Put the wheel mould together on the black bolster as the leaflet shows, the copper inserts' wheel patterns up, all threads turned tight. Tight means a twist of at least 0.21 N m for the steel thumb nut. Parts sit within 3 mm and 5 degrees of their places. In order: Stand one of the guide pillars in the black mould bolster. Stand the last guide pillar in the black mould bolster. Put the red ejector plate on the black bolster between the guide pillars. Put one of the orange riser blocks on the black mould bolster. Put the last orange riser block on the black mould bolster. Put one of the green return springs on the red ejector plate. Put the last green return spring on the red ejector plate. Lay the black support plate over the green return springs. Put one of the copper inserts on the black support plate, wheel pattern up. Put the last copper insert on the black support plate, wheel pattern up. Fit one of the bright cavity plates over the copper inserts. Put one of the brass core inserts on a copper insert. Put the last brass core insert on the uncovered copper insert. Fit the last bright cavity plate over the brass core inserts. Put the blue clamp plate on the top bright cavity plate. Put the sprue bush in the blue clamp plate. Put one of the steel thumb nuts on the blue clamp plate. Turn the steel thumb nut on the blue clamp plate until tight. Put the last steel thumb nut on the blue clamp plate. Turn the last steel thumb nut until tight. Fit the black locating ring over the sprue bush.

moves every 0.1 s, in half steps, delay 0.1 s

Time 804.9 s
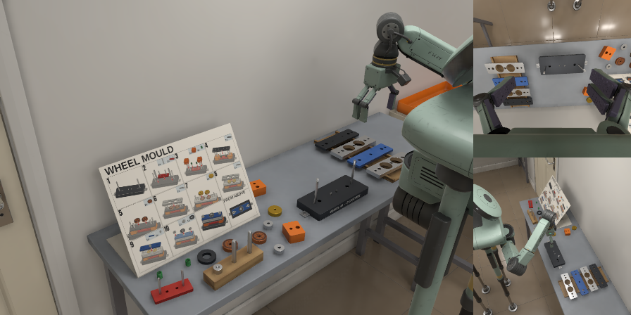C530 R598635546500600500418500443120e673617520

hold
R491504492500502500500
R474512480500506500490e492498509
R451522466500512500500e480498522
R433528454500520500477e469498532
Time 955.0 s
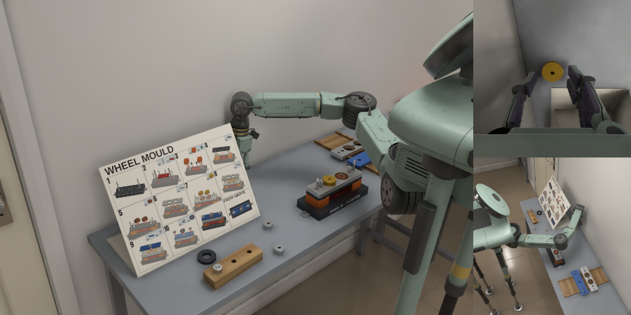C530 R498703575492599493563500422056e592642566

R501512498
R499524497
R499530497
R498526499
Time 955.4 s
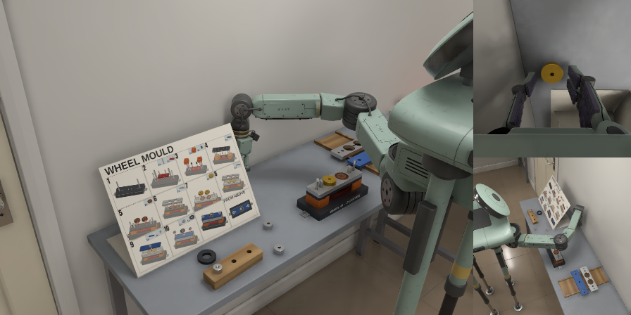C530 R498706574492599493563500422056e592644567

R498514499
hold
hold
R500500500500500500478
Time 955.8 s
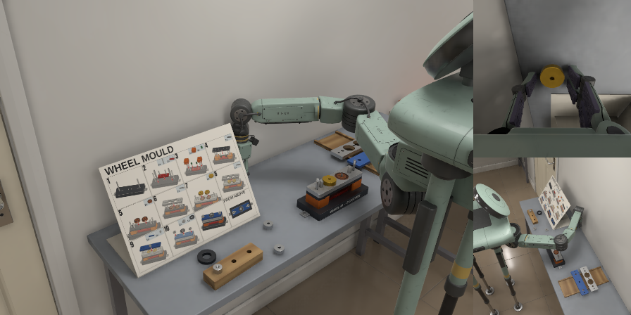C530 R497709574492599494563500422056e592645567

hold
hold
hold
hold
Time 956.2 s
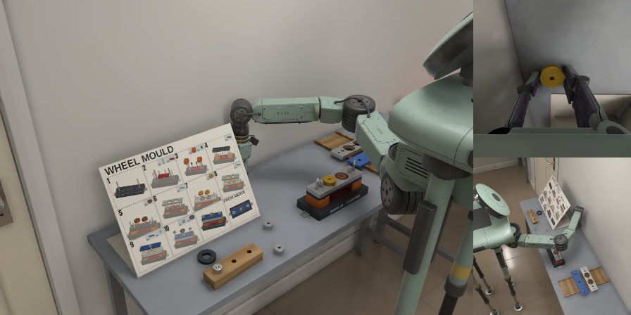C530 R497709574492599494563500422043e592645567

hold
hold
hold
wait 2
R505480498
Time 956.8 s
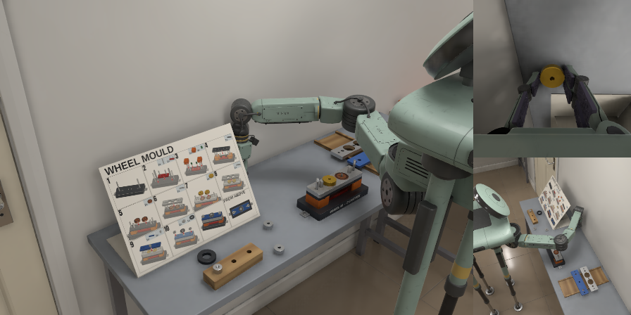C530 R497709574492599494563500422042e592645567

R514458497
R537444494
R564446488
R586452482
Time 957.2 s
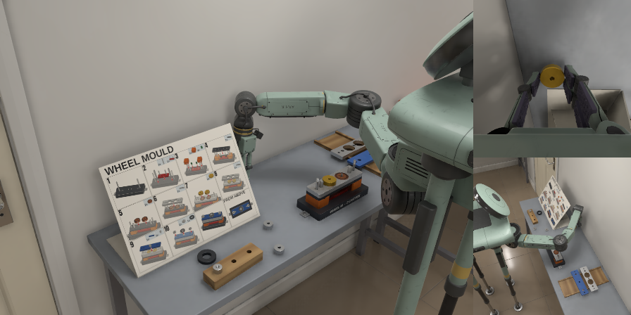C530 R505700573491599494563501422042e600639567

R597458481
R604464479e601482489
R609468479e603488483
R612470478e606490476
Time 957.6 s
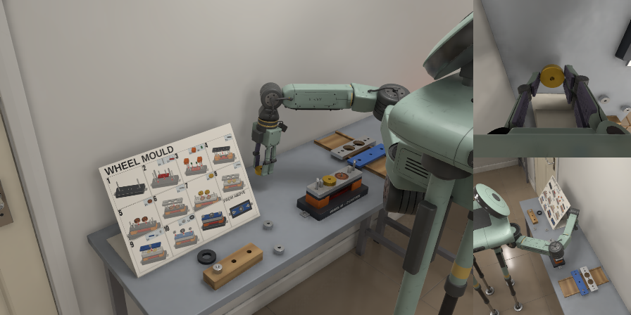C530 R526692568491599494563501422042e621635564

R611470480
R613470479
R612470478
R609470479498502499500
